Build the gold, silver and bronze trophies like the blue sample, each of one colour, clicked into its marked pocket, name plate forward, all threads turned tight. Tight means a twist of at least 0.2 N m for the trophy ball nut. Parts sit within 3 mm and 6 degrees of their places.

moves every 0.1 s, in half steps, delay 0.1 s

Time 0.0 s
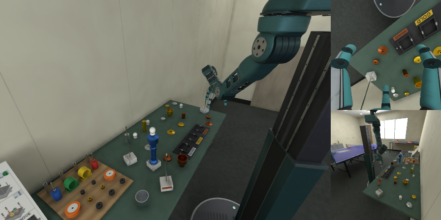C528 R589620504500600500401500515148t500416653i573542653m427542653e582574443

hold
R504502501504504501500t500506500i495497500m505497500
R510504502508510501500t500512500i490494500m510494500
R516508502514516502500t500511500i490494500m510494500
R521508505518522503500t500509500i491495500m509495500
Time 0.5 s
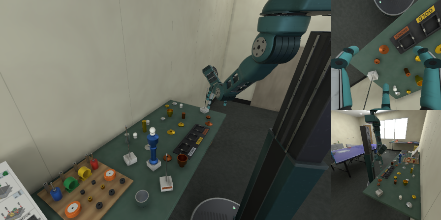C528 R591621505500600504402499519134t500425653i565538653m435538653e582575442

R523510506522528503500t500506500i491495500m509495500
R526510504524530504500t500505500i491495500m509495500
R526510504524530504500t500505500i491495500m509495500
R524508504521530505500t500507500i491495500m509495500
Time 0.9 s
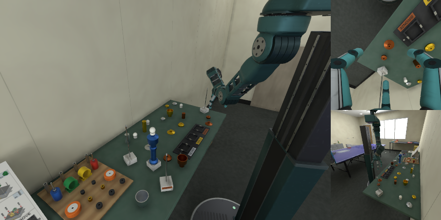C528 R596623506499598520408492537112t500433653i554531653m446531653e585578438

R524506502521532505500t500508500i497498500m503498500
R524506500522532503500t500508500i496498500m504498500
R524506500522532503500t500497500i498499500m502499500
R522504499521532505500t500506500i484491498m516491498
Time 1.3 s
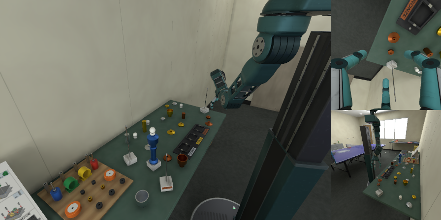C528 R601624507503594535419482555096t500442653i548528653m452528653e588582433

R520504499519530505500t500500499i499500500m501500500
R521502497519530505500t500505500
R523502497519532505500
R523500497519534505500t500502500
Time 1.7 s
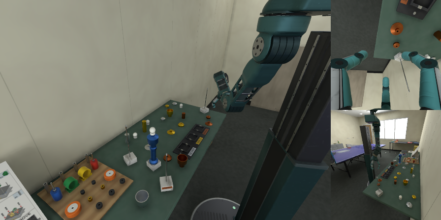C528 R606624507509588547434470569090t500444653i545526653m455526653e590585429

R519500497519532505500
R519498495519532505500
R519498495517534505500
R519496495517534505500
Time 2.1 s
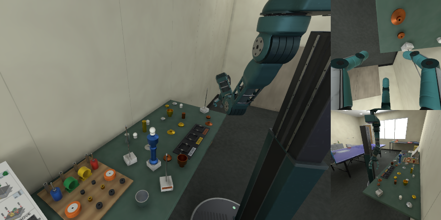C528 R610624507518581556453457577092t500445653i547527653m453527653e591587425

R519496495517532505500
R519496493517532505500
R519494495517534507500
R519494495517534507500
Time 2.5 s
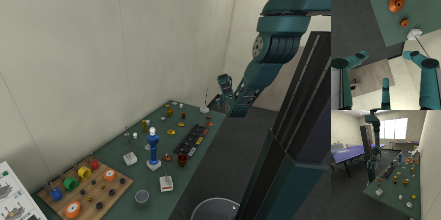C528 R615623506530574560474446580092t500445653i547527653m453527653e591589422

R517492493515534506500
R517492493515534506500
R517492493515534506500
R517492493515534506500
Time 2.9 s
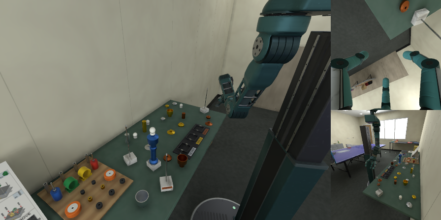C528 R619621504541569560497436577092t500445653i547527653m453527653e592589421

R517490493515534506500
R517488493515534506500
R517488493515534506500
R517488493515534506500
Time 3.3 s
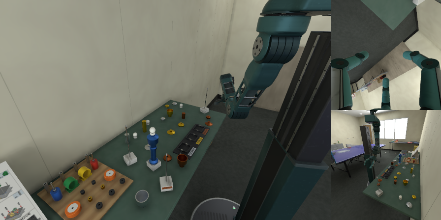C528 R623619503552565555518428567092t500445653i547527653m453527653e592590420

R517488493515534508500
R515488492513536508500
R516486490513536508500
R518486491513534508500
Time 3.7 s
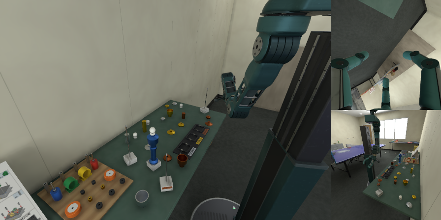C528 R626617501562563547538424552092t500445653i547527653m453527653e593589421

R518486491513534508500
R518486491513534508500
R516486490513534508500
R516484490513536508500
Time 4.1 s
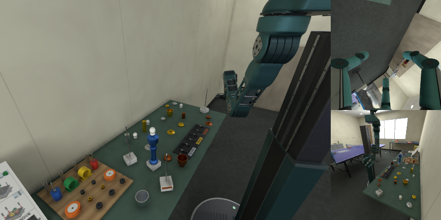C528 R630614498569563536553422533092t500445653i547527653m453527653e594589422

R516484490513536508500
R518484491513534508500
R518484491513534508500
R516482490513534508500
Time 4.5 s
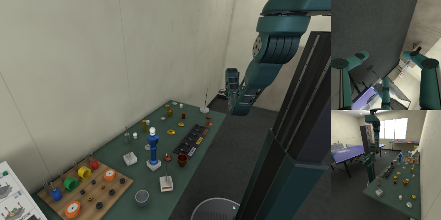C528 R634610496573564524564424511092t500445653i547527653m453527653e595587424

R518482489513536508500
R518482489513536510500
R516482490511534510500
R516482490511534508500
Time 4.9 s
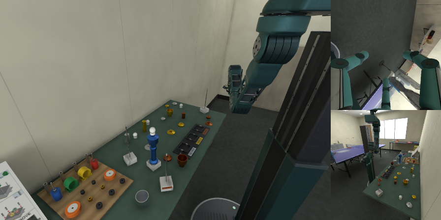C528 R638606493573568509568429484092t500445653i547527653m453527653e598585428

R518482489513536508500
R518482489513536508500
R518482489513534510500
R518482489513534510500
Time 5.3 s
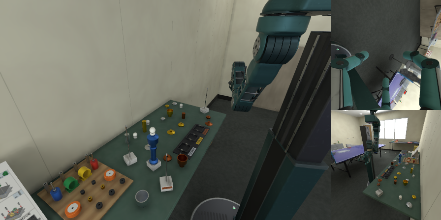C528 R641603491570571498566435463092t500445653i547527653m453527653e600584429

R516482488513534510500
R518480489511534508500
R518482489511534508500
R518482489513536510500
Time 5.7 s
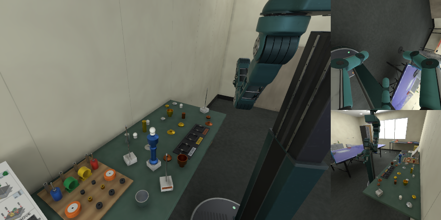C528 R645599488563577488558443442092t500445653i547527653m453527653e603582432

R516482488513536510500
R518480489513536508500
R518482489511534508500
R518482489511534510500
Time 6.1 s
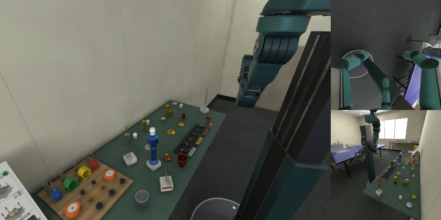C528 R648596486553582480544453424092t500445653i547527653m453527653e607580433

R512486490509526507500
hold
hold
R500500500
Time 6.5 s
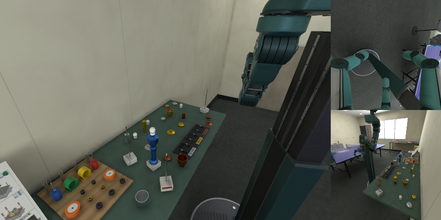C528 R650594484547585477534459416092t500445653i547527653m453527653e610579434

hold
R504496499504508503500
R511488494507522505500
R518482489511532508500
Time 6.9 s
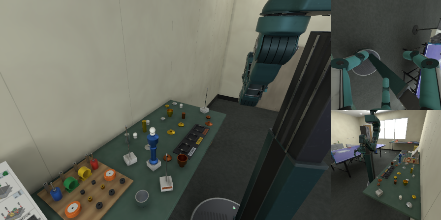C528 R650593484545586477531460414092t500445653i547527653m453527653e610578434

R520482487513536510500
R518484487513534510500
R516484486511532508500
R514486490509528507500
